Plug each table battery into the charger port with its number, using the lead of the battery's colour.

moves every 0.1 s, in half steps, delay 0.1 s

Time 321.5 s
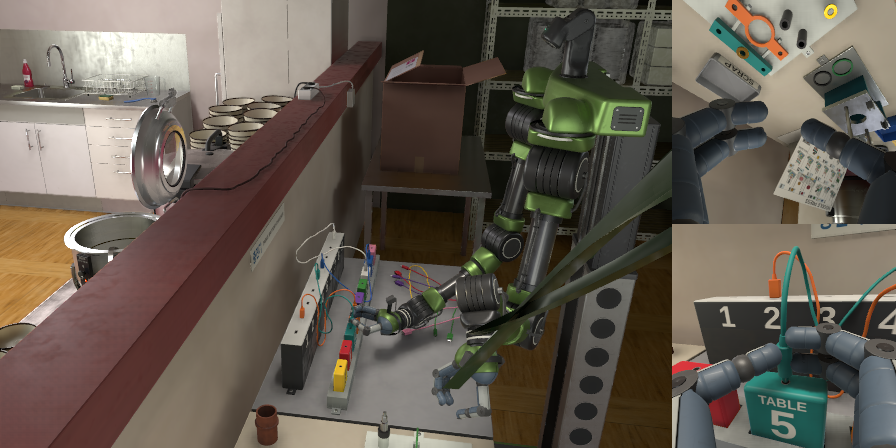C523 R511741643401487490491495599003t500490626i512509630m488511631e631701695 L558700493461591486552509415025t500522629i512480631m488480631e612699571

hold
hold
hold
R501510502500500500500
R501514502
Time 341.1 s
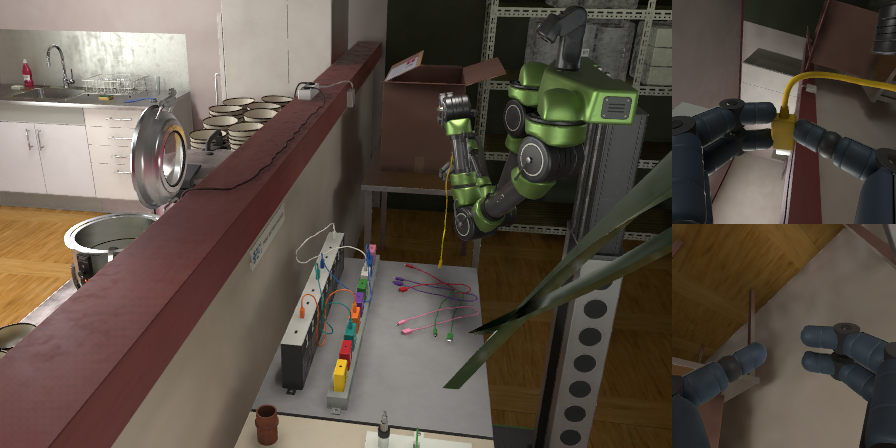C523 R612700842467591526425491435026t500478630i512521630m488521631e641699750 L590610766497490599515598511011t500514627i512486631m488486630e605676675

hold
hold
hold
hold
hold
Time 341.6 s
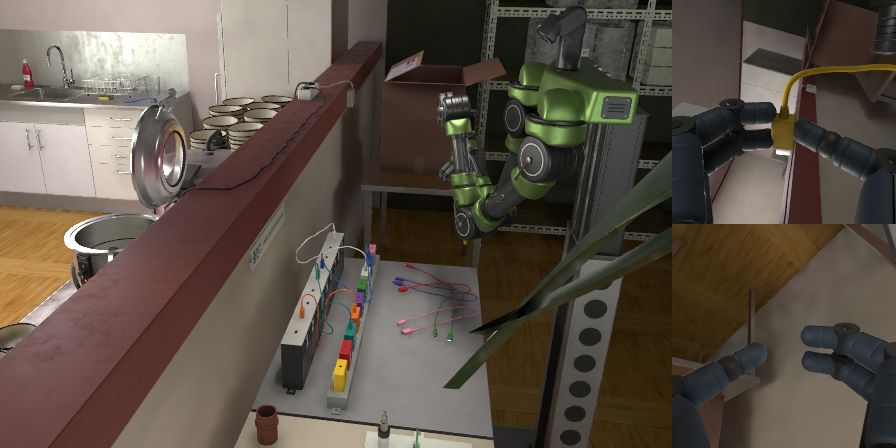C523 R612700842467591526425491435026t500478630i512521630m488521631e641699750 L590610766497490599515598511011t500514627i512486631m488486630e605676675

Lt500488495i500515490
hold
hold
hold
hold
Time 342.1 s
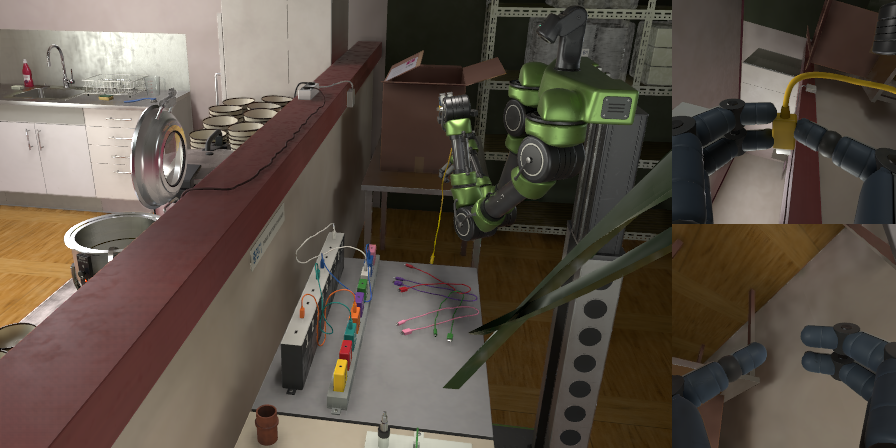C523 R612700842467591526425491435026t500478630i512521630m488521631e641699750 L590610766497490599515598511012t500515629i512486630m488487630e605676675

hold
hold
hold
hold
hold
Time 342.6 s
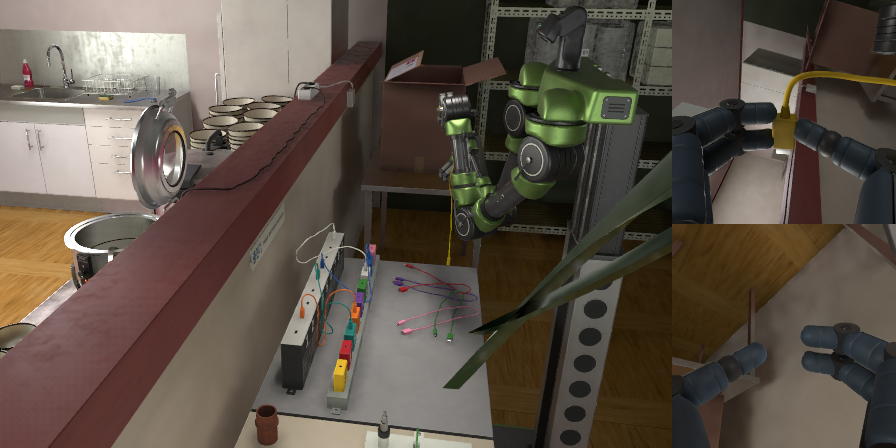C523 R612700842467591526425491435026t500478630i512521630m488521631e641699750 L590610766497490599515598511012t500515629i512486630m488487630e605676675

hold
hold
hold
hold
hold
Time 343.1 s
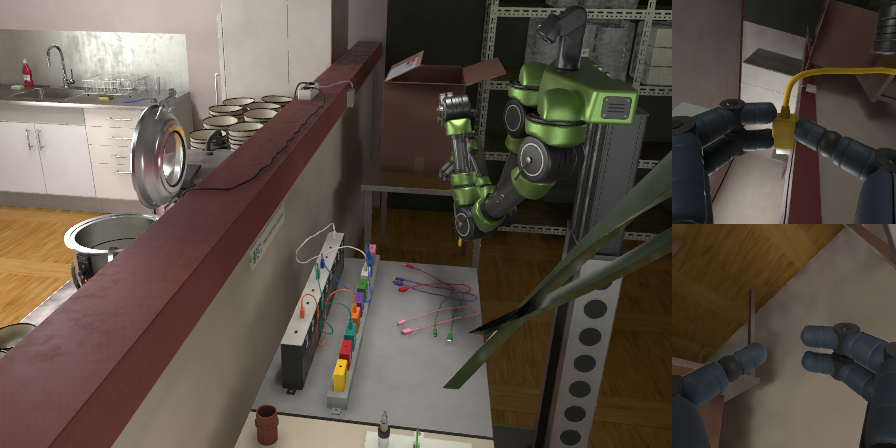C523 R612700842467591526425491435026t500478630i512521630m488521631e641699750 L590610766497490599515598511012t500515629i512486630m488487630e605676675

hold
hold
Lt500487492i500514491
hold
hold
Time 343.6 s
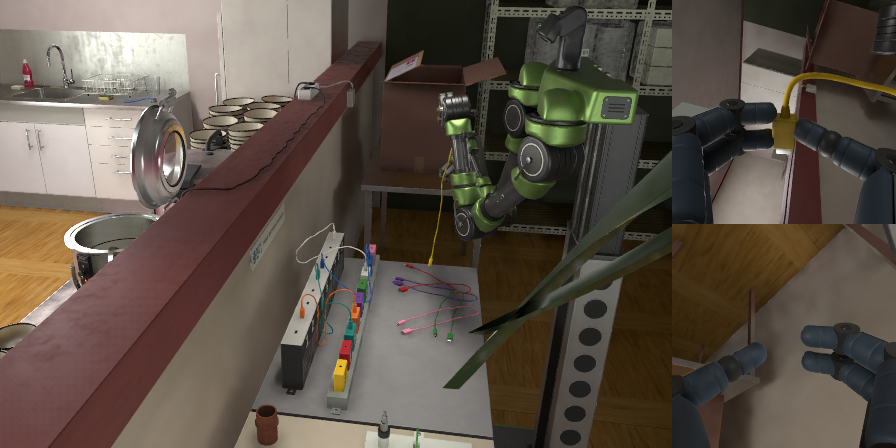C523 R612700842467591526425491435026t500478630i512521630m488521631e641699750 L590610766497490599515598511012t500515628i512486630m488487630e605676675

hold
hold
hold
hold
hold
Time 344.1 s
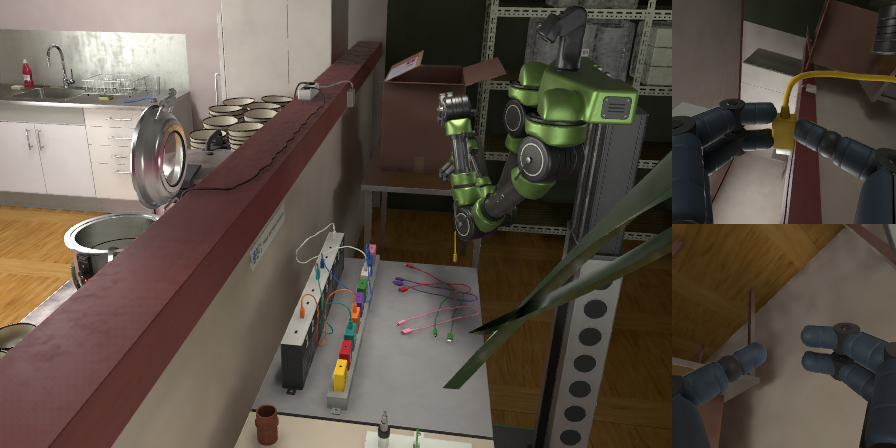C523 R612700842467591526425491435026t500478630i512521630m488521631e641699750 L590610766497490599515598511012t500515628i512486630m488487630e605676675

hold
hold
hold
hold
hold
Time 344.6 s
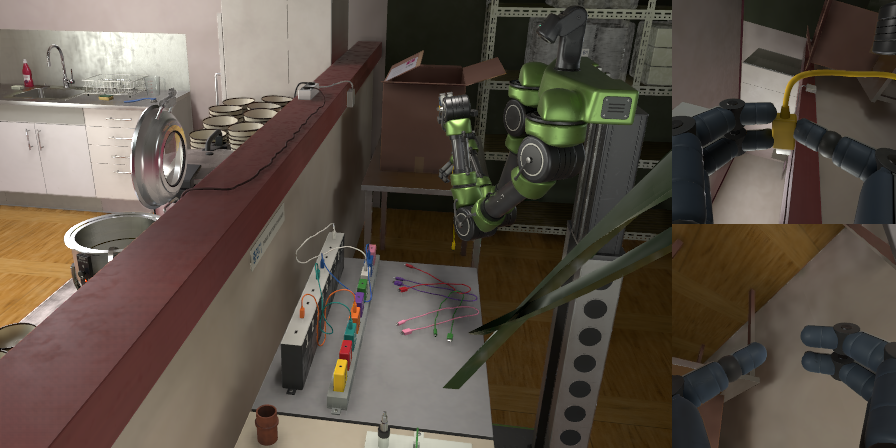C523 R612700842467591526425491435026t500478630i512521630m488521631e641699750 L590610766497490599515598511012t500515628i512486630m488487630e605676675

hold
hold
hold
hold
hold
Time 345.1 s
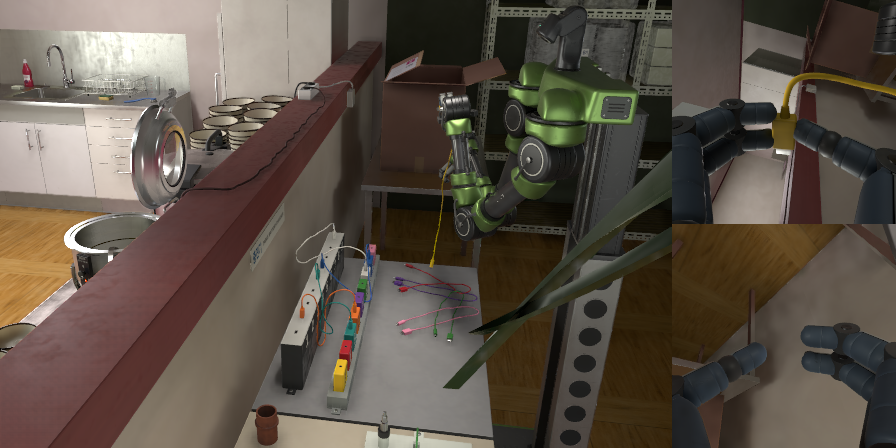C523 R612700842467591526425491435026t500478630i512521630m488521631e641699750 L590610766497490599515598511011t500515628i512486630m488487630e605676675

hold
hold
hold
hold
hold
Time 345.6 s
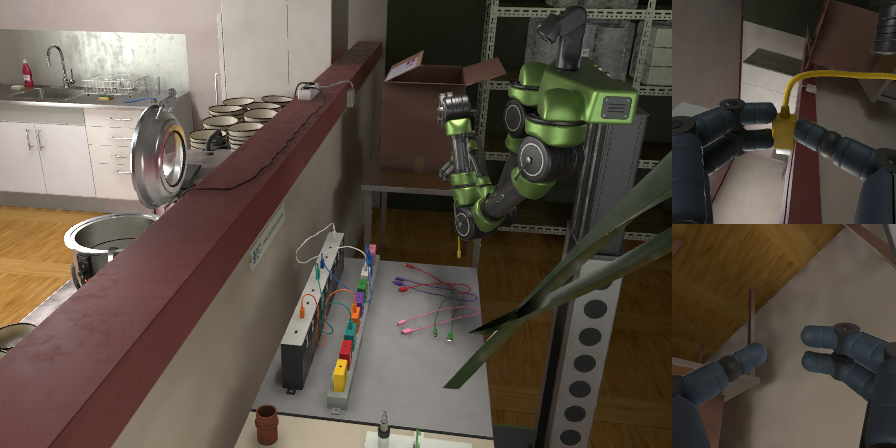C523 R612700842467591526425491435026t500478630i512521630m488521631e641699750 L590610766497490599515598511011t500515628i512486630m488487630e605676675

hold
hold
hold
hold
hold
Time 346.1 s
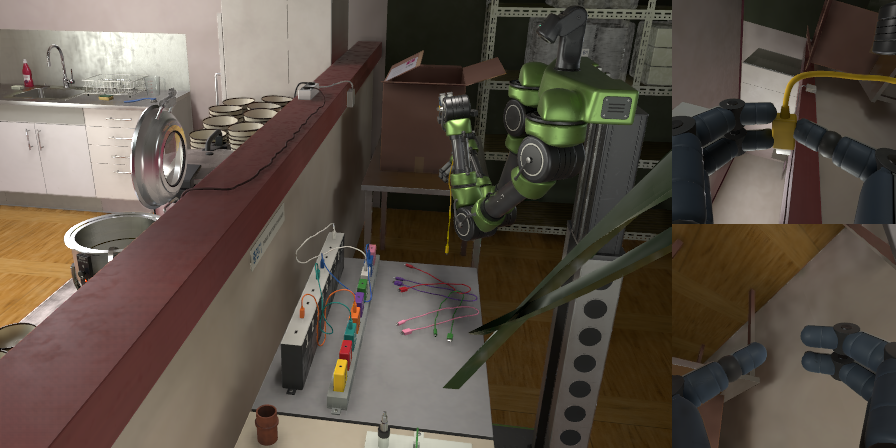C523 R612700842467591526425491435026t500478630i512521630m488521631e641699750 L590610766497490599515598511011t500515628i512486630m488487630e605676675

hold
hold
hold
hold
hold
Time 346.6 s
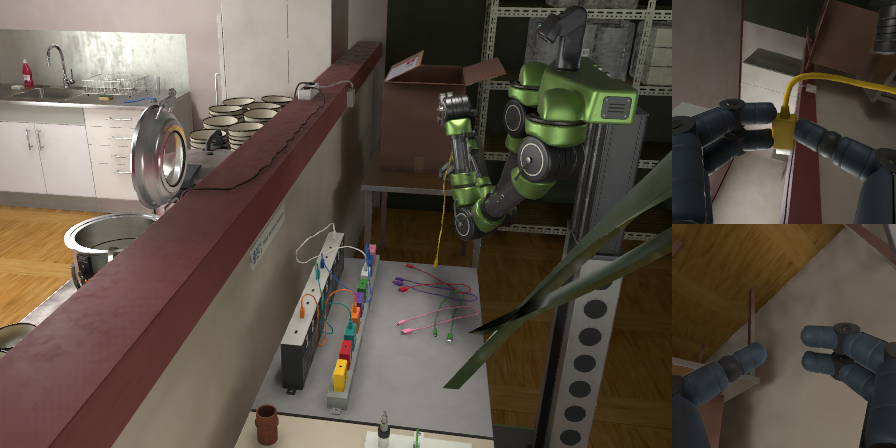C523 R612700842467591526425491435026t500478630i512521630m488521631e641699750 L590610766497490599515598511011t500515628i512486630m488487630e605676675

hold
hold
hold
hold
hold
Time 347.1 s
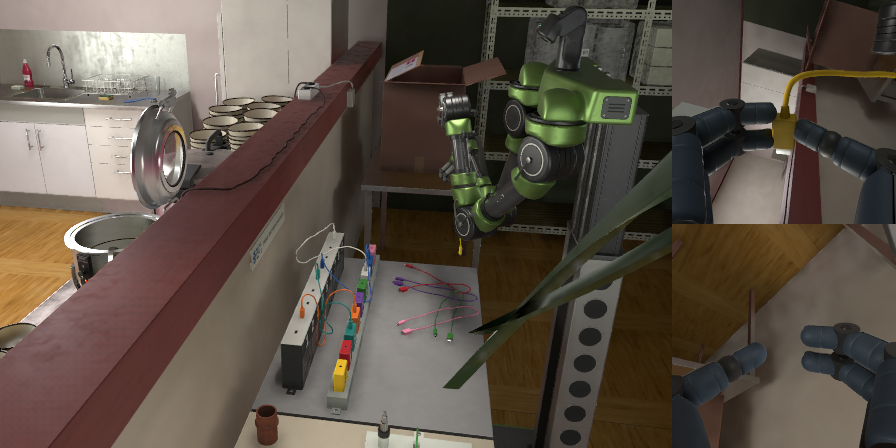C523 R612700842467591526425491435026t500478630i512521630m488521631e641699750 L590610766497490599515598511011t500515628i512486630m488487630e605676675

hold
L492500469504502502500
L478502439506504505500
L462506399510508507500
L452506375514510509500
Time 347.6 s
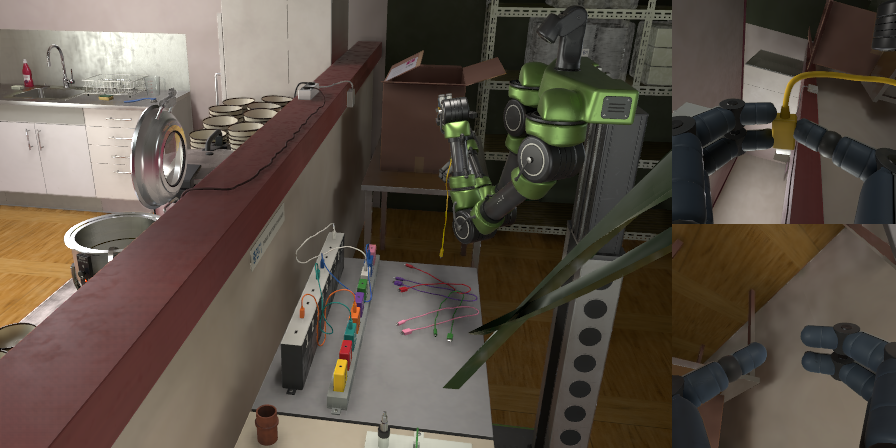C523 R612700842467591526425491435026t500478630i512521630m488521631e641699750 L587610759499487599513598513011t500515628i512486630m488487630e602679671

L446508359515510511500
L445508355517510513500
L448508355517508513500
L448508355517508513500
L449508354517508513500
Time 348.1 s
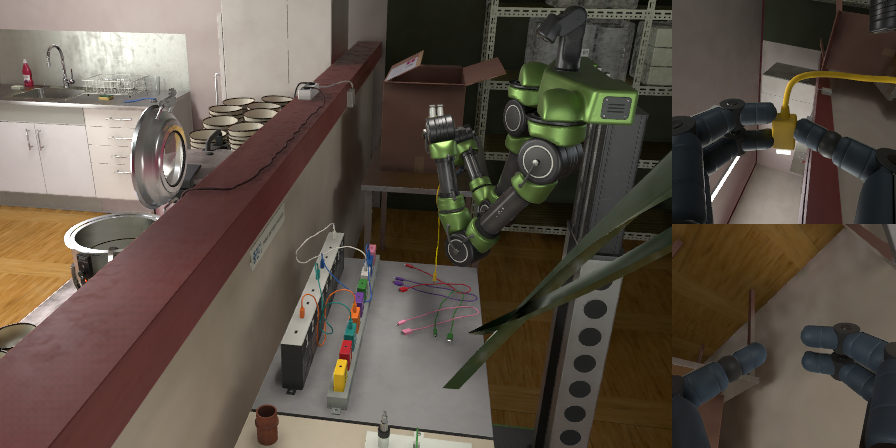C523 R612700842467591526425491435026t500478630i512521630m488521631e641699750 L577612733506478597507597522011t500515628i512486630m488487630e596686654

L451508353517508513500
L453506352517506513500
L454506351515504511500
L460506349515502511500
L465506348515500511500
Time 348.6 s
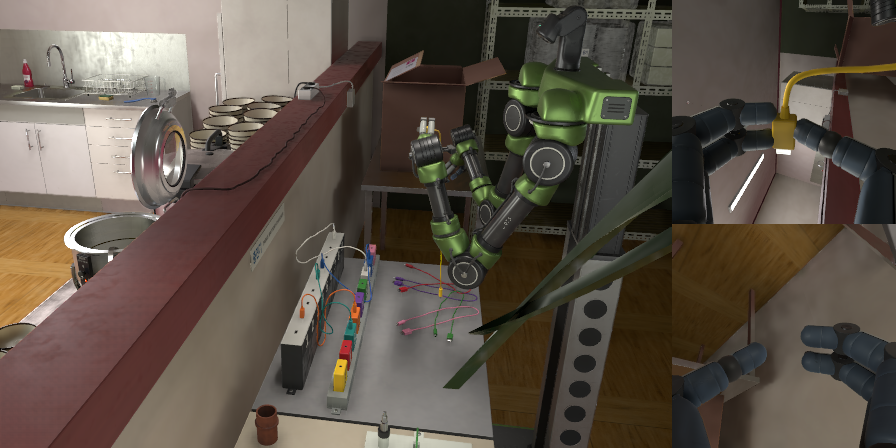C523 R612700842467591526425491435026t500478630i512521630m488521631e641699750 L567614704513468594500595532011t500515628i512486630m488487630e593692634

L469506347515496511500
L473506347517492513500
L480506345517490513500
L484504344515486511500
L490504345515484511500
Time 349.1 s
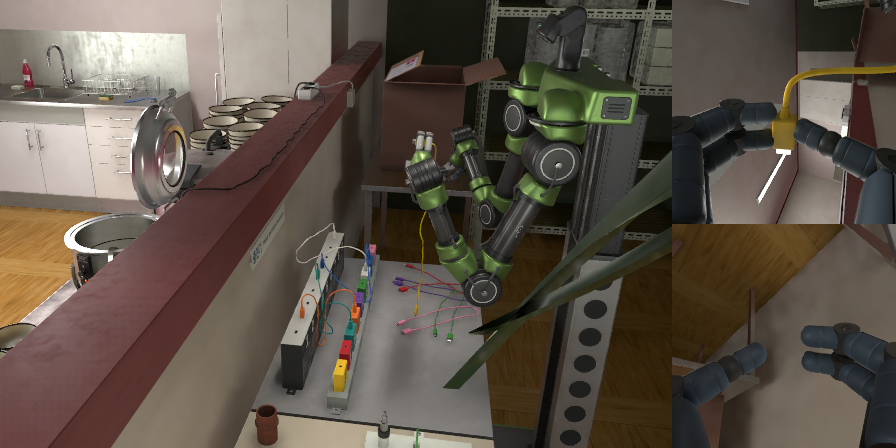C523 R612700842467591526425491435026t500478630i512521630m488521631e641699751 L560615673512459591490590542011t500515628i512486630m488487630e598696617

L493504347513482511500
L498502364513482511500
L500502387510484507500
L500512428
L500522463504496502500
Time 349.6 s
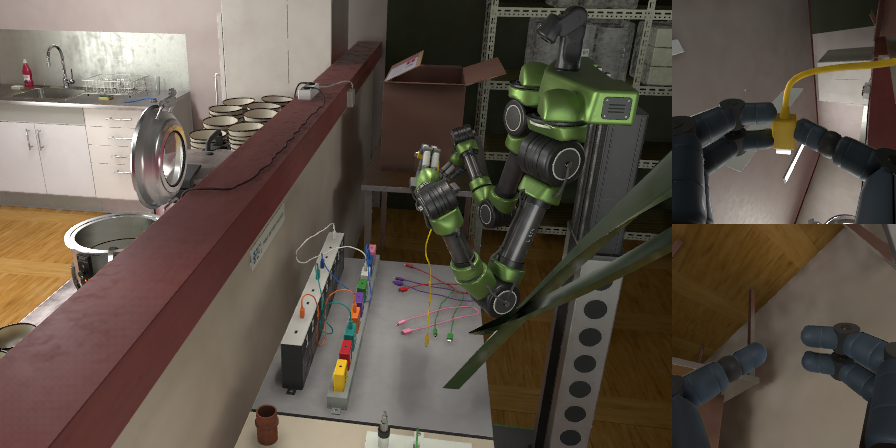C523 R612700842467591526425491435026t500478630i512521630m488521631e641699751 L559616644503452588479586547011t500515628i512486630m488487630e606698605

L501530487
L500532497
L502532499
L502530499
L503530498
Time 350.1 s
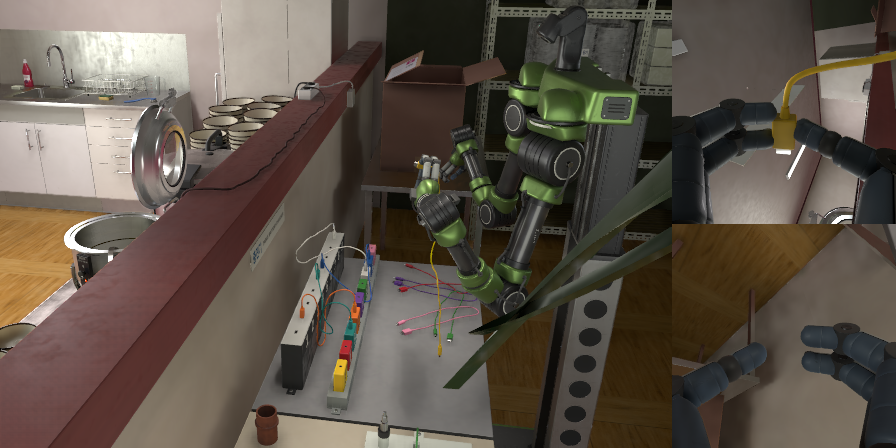C523 R612700842467591526425491435026t500478630i512521630m488521631e641699751 L559622642503452588478585548011t500515628i512486630m488487630e611699607

L503528498
L503526498
L502522499
L502516499
hold
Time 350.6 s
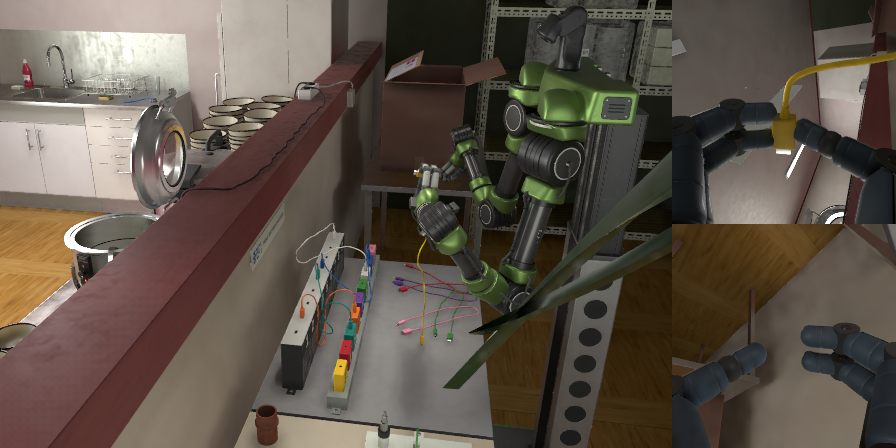C523 R612700842467591526425491435026t500478630i512521630m488521631e641699751 L559627642503452588478585548011t500515628i512486630m488487630e616701609

hold
hold
hold
hold
hold
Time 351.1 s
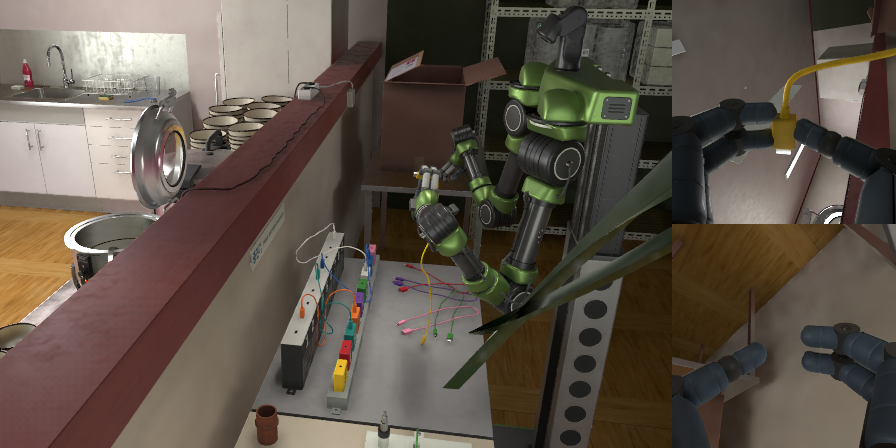C523 R612700842467591526425491435026t500478630i512521630m488521631e641699751 L559628642503452588478585548011t500515628i512486630m488487630e616701609

hold
hold
L482518503506494488500
L460540506512490476500
L432570515519482462500
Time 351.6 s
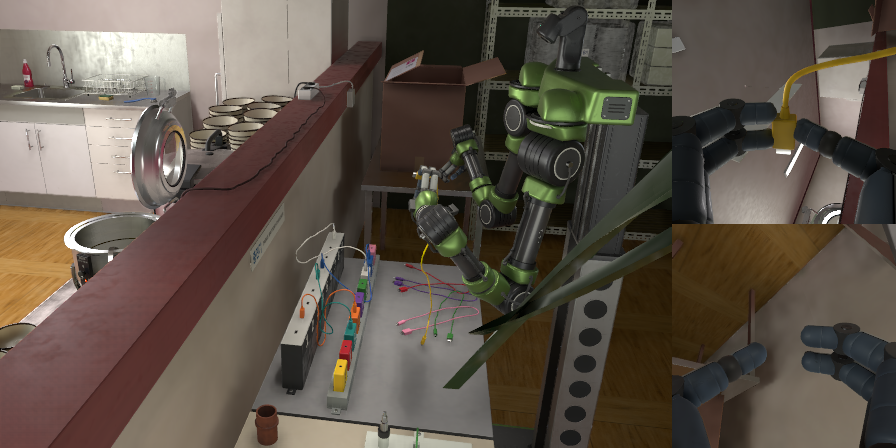C523 R612700842467591526425491435026t500478630i512521630m488521631e641699751 L556630643499449586481585549011t500515628i512486630m488487630e619701611

L414588517525478452500
L404600520526476447500
L401606520529474445500
L401608520527474446500
L402610518529474445500
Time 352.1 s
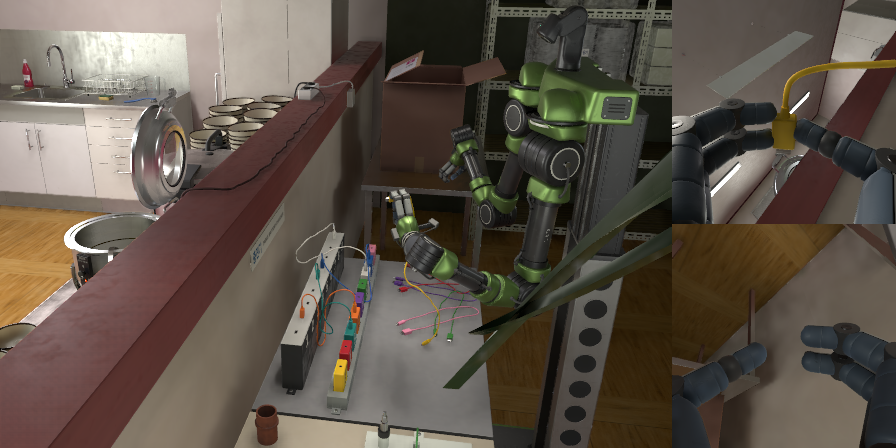C523 R612700842467591526425491435026t500478630i512521630m488521631e641699751 L538647646470441575500578562011t500515628i512486630m488487630e629702615

L402610518527474446500
L403610516529474445500
L403610516527474446500
L403610516530472446500
L406612516530472446500
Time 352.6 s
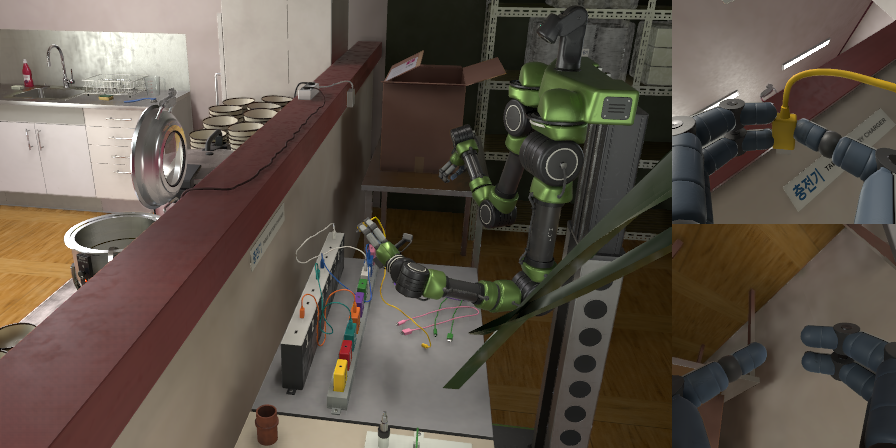C523 R612700842467591526425491435026t500478630i512521630m488521631e641699751 L517670650437445555514561578011t500515628i512486630m488487630e634702617

L406612516531472448500
L407612515530472449500t500485490i500513493m500512494
L407612515530472449500
L407612515530472449500
L409614514531472448500
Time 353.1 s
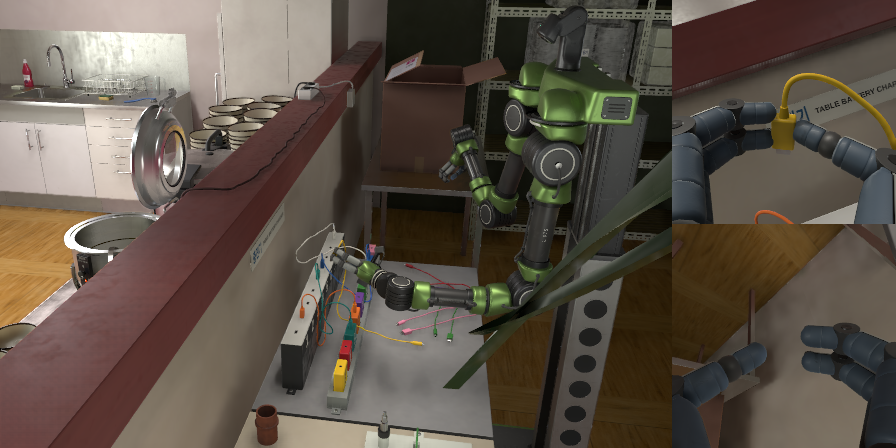C523 R612700842467591526425491435026t500478630i512521630m488521631e641699751 L497694653412464530516538591011t500514627i512486631m488486630e630702616

L414616515533472449500
L422618514533472449500
L439608512529474455500
L457592509524478461500
L478560504516484474500
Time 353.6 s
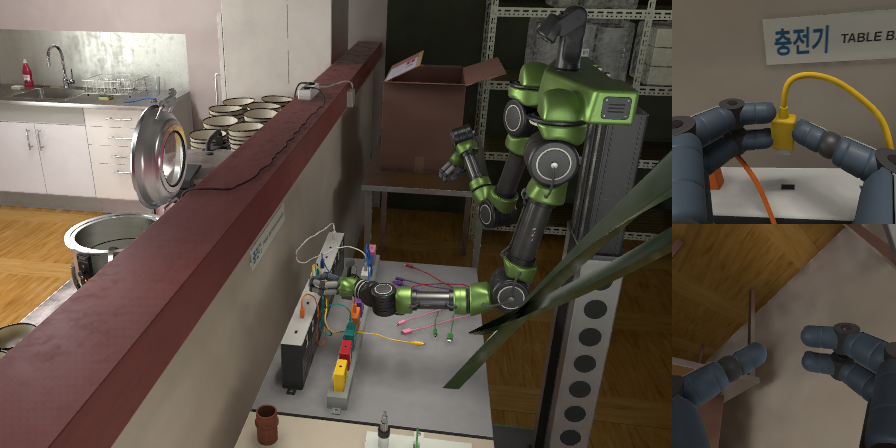C523 R612700842467591526425491435026t500478630i512521630m488521631e641699751 L480718656401492507506513599011t500514627i512486631m488486630e619701619

L491532501
hold
hold
hold
hold
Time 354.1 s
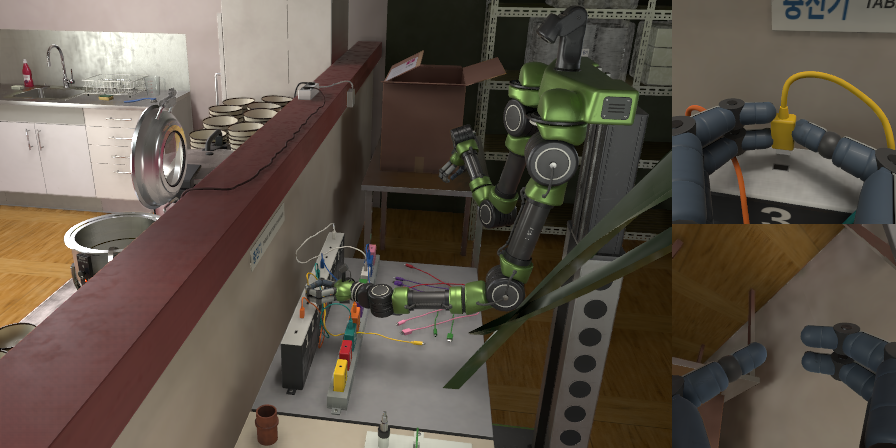C523 R612700842467591526425491435026t500478630i512521630m488521631e641699750 L478724656400501502502508600011t500514627i512486631m488486630e616701620

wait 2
L504508495499502498500
L503520493500502497500
L503524493i500515492m500513493
L499520496
L500514497
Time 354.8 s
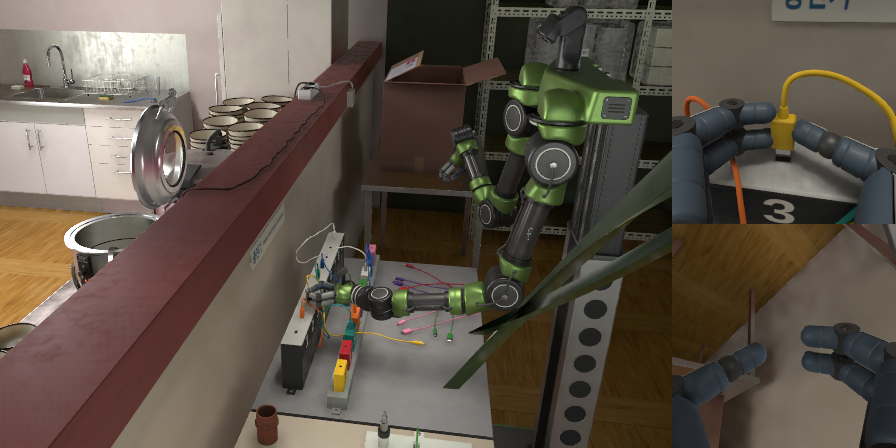C523 R612700842467591526425491435026t500478630i512521630m488521631e641699751 L478727656400502503503508600011t500514627i512486631m488486630e615701620

L499512498
L500512497
L500512497500500500500
L503514498
L503518498
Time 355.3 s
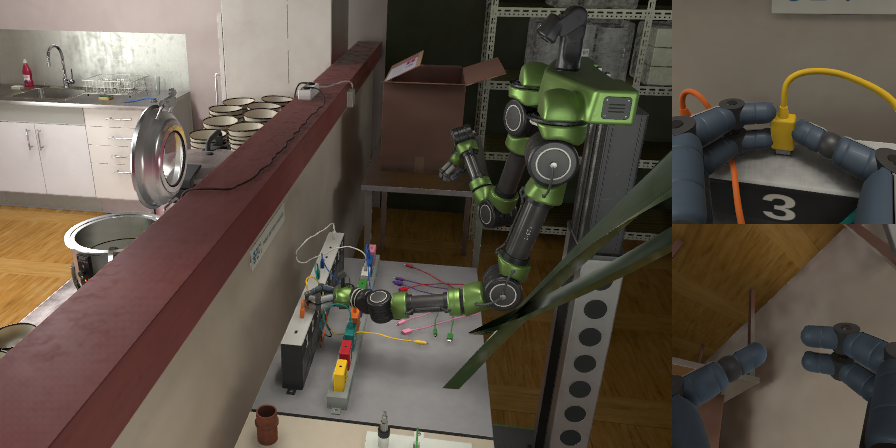C523 R612700842467591526425491435026t500478630i512521630m488521631e641699751 L478729656400502503503508600011t500514627i512486631m488486630e614701620

L503520498
L502524496
L502526496
L502528496
L502528496
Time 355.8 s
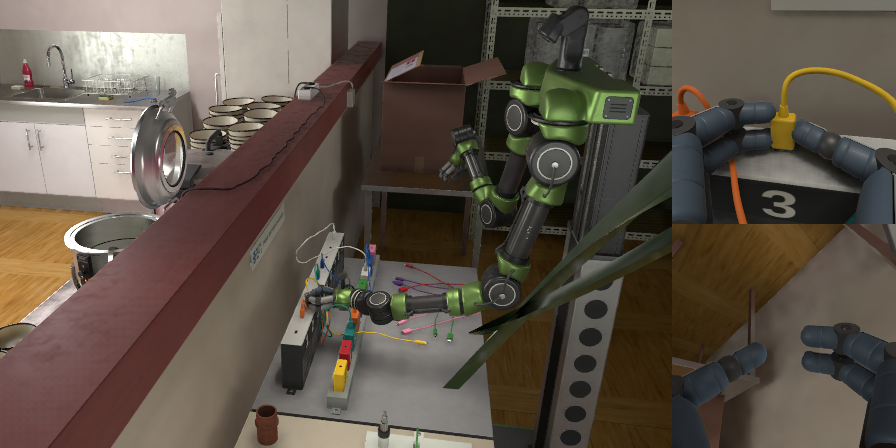C523 R613700842467591526425491435026t500478630i512521630m488521631e641699750 L478730656400501503503508600011t500514627i512485631m488486630e613700620

L502526496
L502512496
L502504496
L502502496
hold
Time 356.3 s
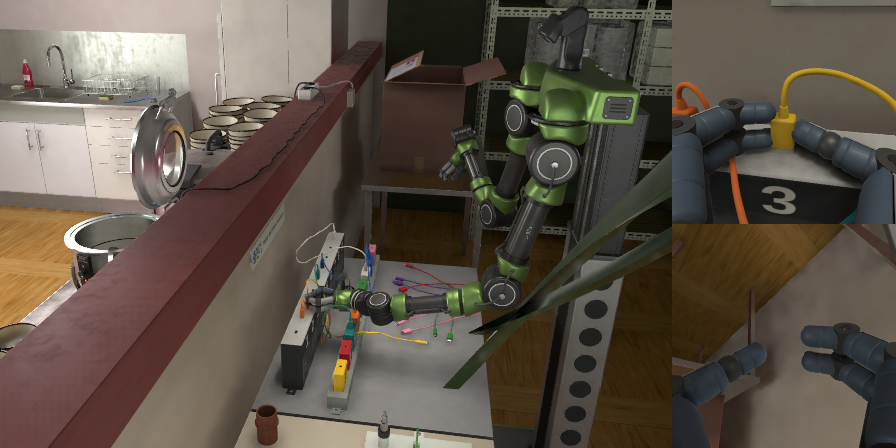C523 R613700842467591526425491435026t500478630i512521630m488521631e641699750 L478731656400502503503508600011t500514627i512486631m488486630e613700620

L502502496
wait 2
L500500497500500500500i500514492
L503498498500500497500t500490495i500510494m500509495
L518494497500500490500t500500499i500501498m500500499
L536488499500500480500t500507502i500495499m500494500
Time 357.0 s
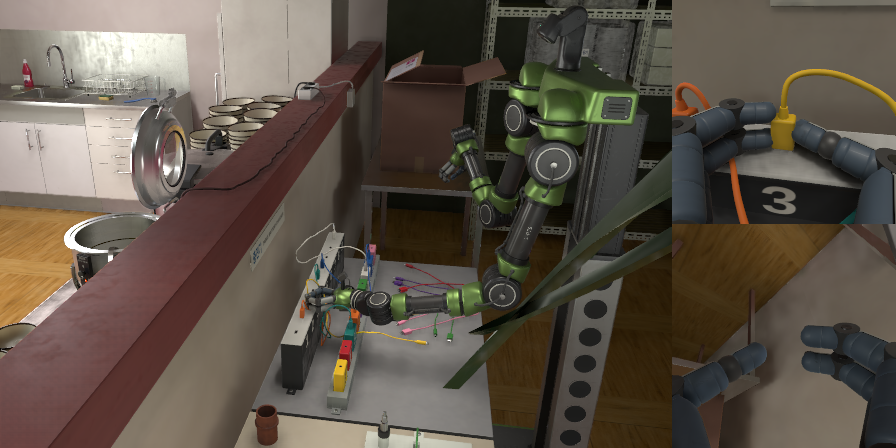C523 R612700842467591526425491435026t500478630i512521630m488521631e641699751 L478731656400503503503508600011t500514627i512486631m488486630e613700620

L559480497499502468500t500508503i500494500m500494500
L576476497500500458500t500507503i500494500m500494500
L583472495499500454500t500503501
L583474495499498451500i500499500m500499500
L579478493499498454500
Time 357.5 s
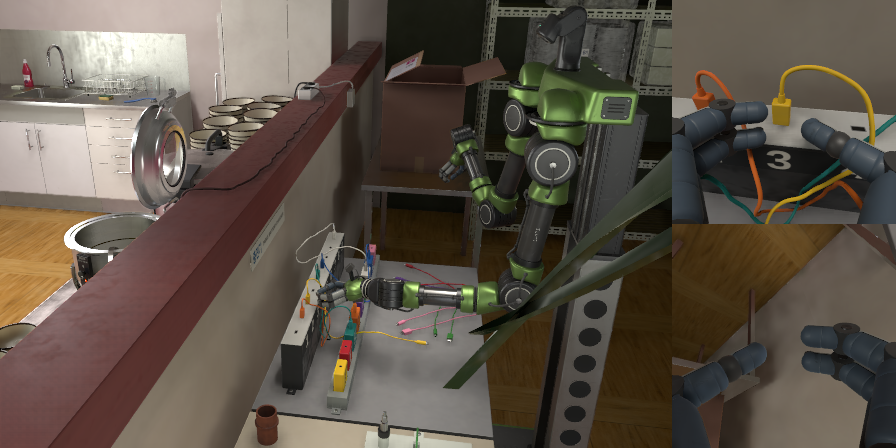C523 R612700842467591526425491435026t500478630i512521630m488521631e641699751 L489728656403524504506508600026t500522630i512479630m488479631e626702618

L570480491498498457500m500501500
L549488492498498470500
L527492493500498483500
hold
L503498498
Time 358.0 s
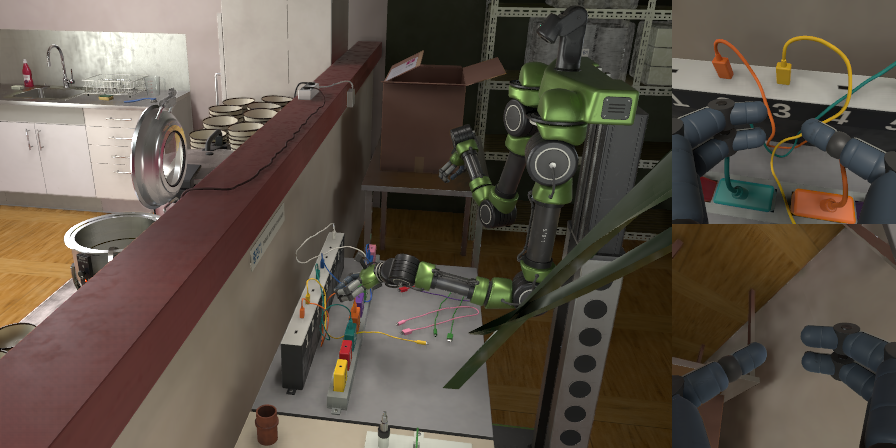C523 R612700842467591526425491435026t500478630i512521630m488521631e641699751 L501725655413549503507507599026t500522629i512479630m488479631e633702616

hold
hold
L532492499500504490500
L564488500500506480500
L606490503499510464500
L631504504498510452500
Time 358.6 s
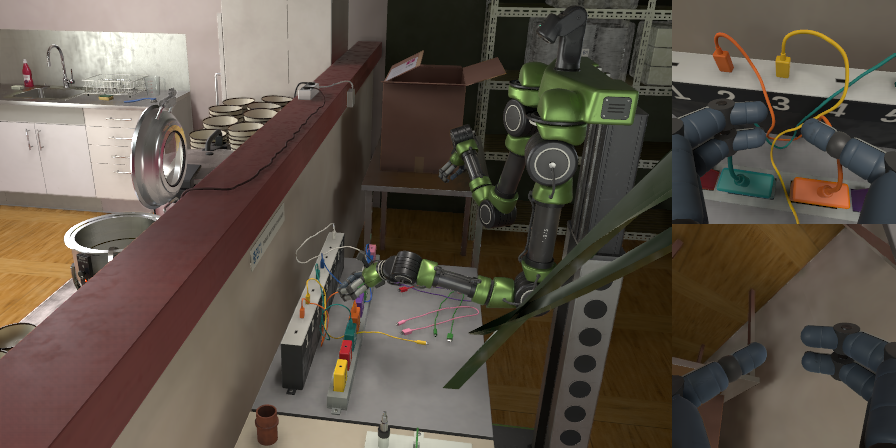C523 R612700842467591526425491435026t500478630i512521630m488521631e641699751 L505724655415553504509507599026t500522629i512479630m488479631e635702616

L642528506495512445500
L640556506492510441500
L631582507490510441500
L621598507488510439500
L615606509488510439500
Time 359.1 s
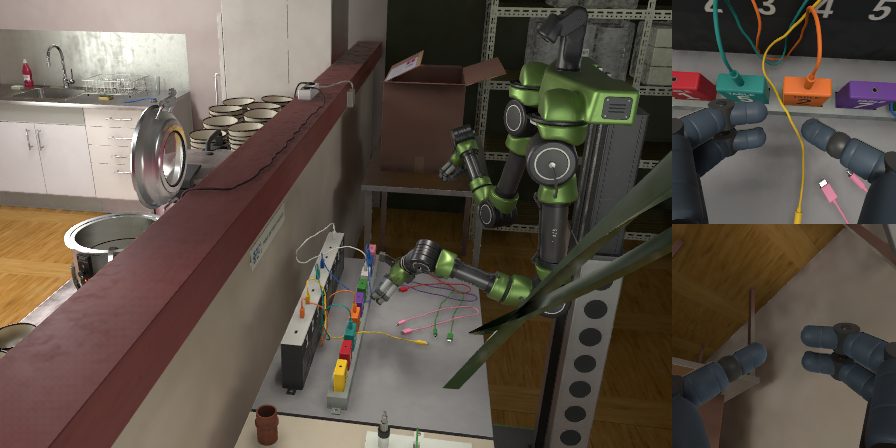C523 R612700842467591526425491435026t500478630i512521630m488521631e641699751 L533731657440579507518506598026t500522629i512479630m488479631e645702613

L612610508490510438500
L612610508488508439500
L606610507488508439500
L588602506489508447500
L567590504490506455500
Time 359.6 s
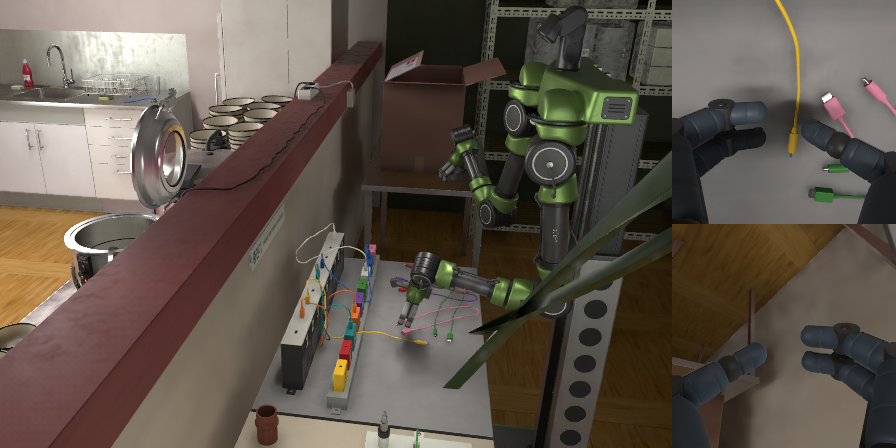C523 R612700842467591526425491435026t500478630i512521630m488521631e641699751 L558757659482598501527504596025t500522629i512479630m488479631e644702612

L538560502493504470500
hold
hold
hold
hold
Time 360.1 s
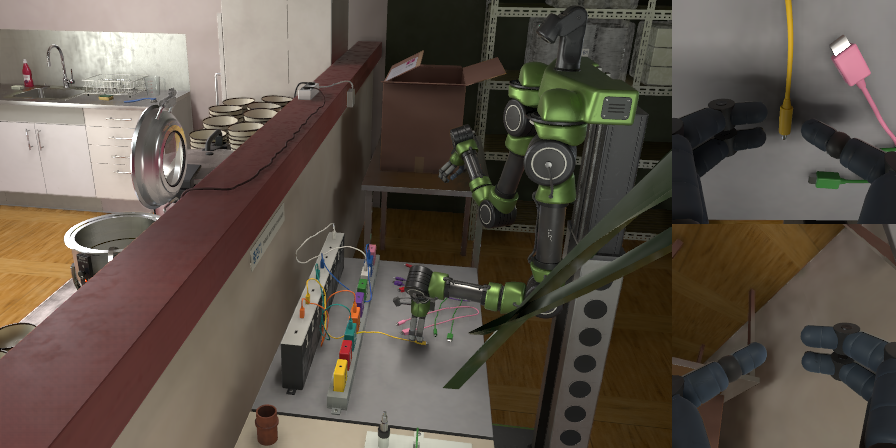C523 R612700842467591526425491435026t500478630i512521630m488521631e641699751 L565766659499600497530503595025t500522629i512479630m488479631e641702613

hold
L505510496502506499500t500498500i500501500m500501500
L508520497502512499500t500494497i500504498m500505498
L508530497502512499500t500498499i500502499m500502499
L505532496t500493497i500506498m500506498
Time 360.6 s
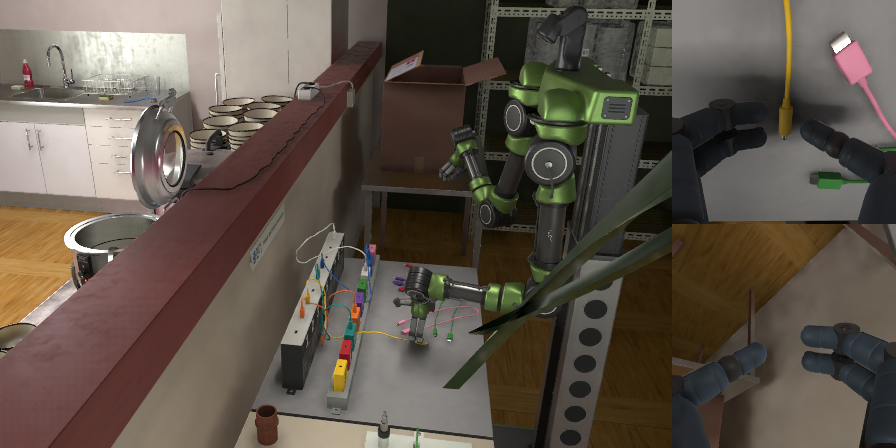C523 R612700842467591526425491435026t500478630i512521630m488521631e641699751 L566768659499600498533502594020t500519628i512481630m488481630e640702613

L503532498t500499500i500501500m500501500
L502530496t500494498i500505499m500505499
L502522499t500503503i500499502m500499502
hold
Lm500497502
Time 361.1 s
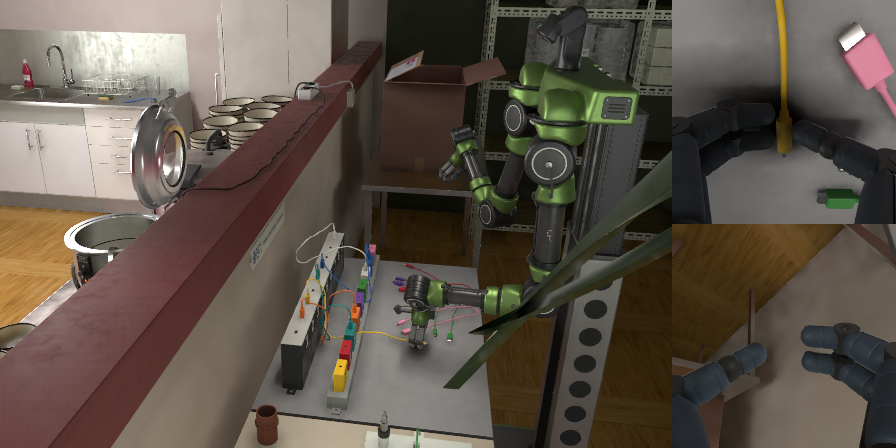C523 R612700842467591526425491435026t500478630i512521630m488521631e641699751 L566774659499600498535502593012t500514626i512485629m488485629e640702614

Lt500499503i500504501m500504501
hold
L502508496t500498503
Lt500500502i500504500m500504500
Lt500500501i500501500m500501500
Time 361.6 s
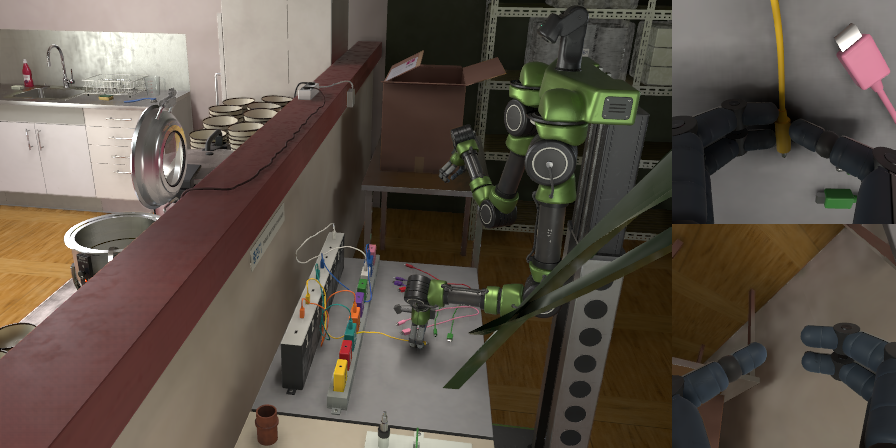C523 R612700842467591526425491435026t500478630i512521630m488521631e641699750 L566773659499600498536502593008t500512627i512488630m488488630e639702614

Lt500495497i500505497m500505497
Lt500490494i500508495m500509495
Lt500488493i500510495m500510495
hold
hold
